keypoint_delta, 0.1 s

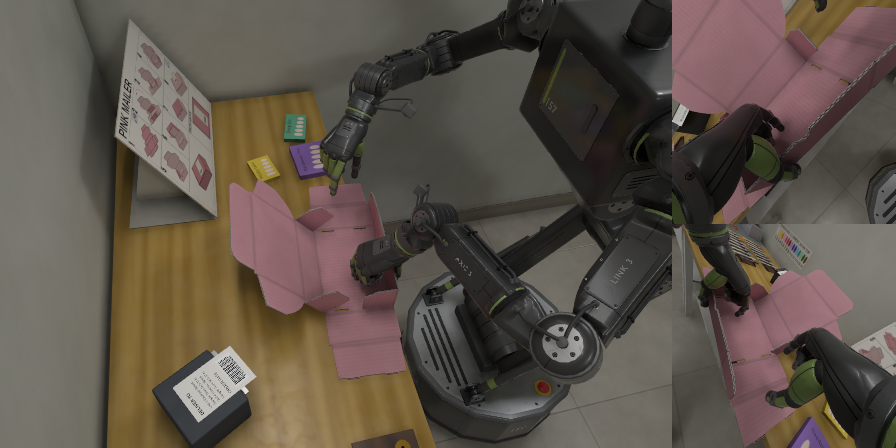R 49 826 811, -3 98 -18, -58 -16 -80, 45, tips 15 6 125, 15 88 126, 6 43 75, -10 40 66, -22 39 60. L 116 899 611, 10 99 -2, 99 -11 -9, 40, tips 15 -10 125, 15 -86 125, 6 -44 72, -10 -40 64, -21 -39 58. Base. Camera 1680, 3 77 64, 100 -4 0

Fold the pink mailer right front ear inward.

R528503513479500508501501505t500500500i500500500m500500500r500500500l500500500 L501508499502498500511500499t500500500i501503500m500500499r500500500l500500500 B500500500
